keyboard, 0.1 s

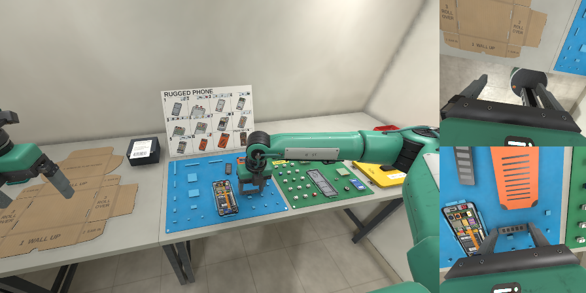R 117 530 405, 1 100 0, 98 -1 18, 69. L -390 314 221, 0 100 0, 98 0 19, 110. Base. Camera 550, 0 62 78, 100 0 0

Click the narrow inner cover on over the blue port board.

R> f1
